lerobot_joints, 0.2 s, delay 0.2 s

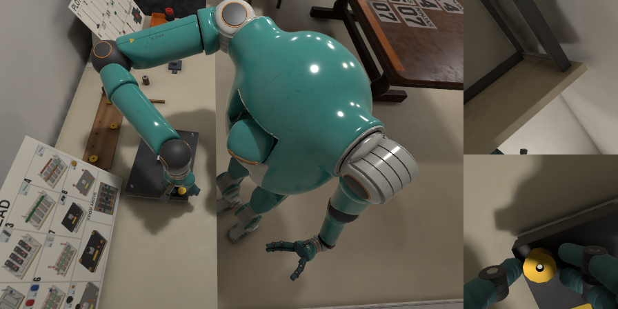R joints 84 37 -84 120 -107 81 -25, 316 -35 823, 0 -1 -100, 59 -81 1, 29, tips 0 -24 145, 12 23 147, -12 23 147. L joints -11 4 36 25 -42 104 -107, 102 323 610, 97 -19 14, 7 81 58, 126, tips 0 75 145, 12 -74 147, -12 -74 147. Torso joints 470. Base. Camera 398 233 1544, -35 -36 -86, -84 53 12
{"right_j1.pos": 84.3, "right_j2.pos": 37.4, "right_j3.pos": -84.4, "right_j4.pos": 119.5, "right_j5.pos": -107.1, "right_j6.pos": 81.3, "right_j7.pos": -24.7, "right_grip.pos": 23, "right_thumb_x.pos": 0.0, "right_thumb_y.pos": -23.6, "right_thumb_z.pos": 145.0, "right_index_x.pos": 11.5, "right_index_y.pos": 22.7, "right_index_z.pos": 146.5, "right_middle_x.pos": -11.5, "right_middle_y.pos": 23.1, "right_middle_z.pos": 146.8, "left_j1.pos": -11.2, "left_j2.pos": 4.4, "left_j3.pos": 35.8, "left_j4.pos": 24.7, "left_j5.pos": -41.8, "left_j6.pos": 103.6, "left_j7.pos": -107.3, "left_grip.pos": 100, "left_thumb_x.pos": 0.0, "left_thumb_y.pos": 75.1, "left_thumb_z.pos": 145.4, "left_index_x.pos": 11.5, "left_index_y.pos": -74.1, "left_index_z.pos": 146.5, "left_middle_x.pos": -11.5, "left_middle_y.pos": -74.1, "left_middle_z.pos": 146.5, "t1.pos": 469.6, "forward.pos": 0.0, "left.pos": 0.0, "turn_left.pos": 0.0}

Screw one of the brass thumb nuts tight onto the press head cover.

{"right_j1.pos": 89.6, "right_j2.pos": 37.8, "right_j3.pos": -89.7, "right_j4.pos": 119.6, "right_j5.pos": -104.7, "right_j6.pos": 75.8, "right_j7.pos": -75.9, "right_grip.pos": 23, "right_thumb_x.pos": 0.0, "right_thumb_y.pos": -23.5, "right_thumb_z.pos": 145.0, "right_index_x.pos": 11.5, "right_index_y.pos": 22.2, "right_index_z.pos": 146.4, "right_middle_x.pos": -11.5, "right_middle_y.pos": 23.2, "right_middle_z.pos": 146.7, "left_j1.pos": -11.2, "left_j2.pos": 4.4, "left_j3.pos": 35.8, "left_j4.pos": 24.7, "left_j5.pos": -41.8, "left_j6.pos": 103.6, "left_j7.pos": -107.2, "left_grip.pos": 100, "left_thumb_x.pos": 0.0, "left_thumb_y.pos": 75.1, "left_thumb_z.pos": 145.4, "left_index_x.pos": 11.5, "left_index_y.pos": -74.1, "left_index_z.pos": 146.5, "left_middle_x.pos": -11.5, "left_middle_y.pos": -74.1, "left_middle_z.pos": 146.5, "t1.pos": 469.5, "forward.pos": 0.0, "left.pos": 0.0, "turn_left.pos": 0.0}
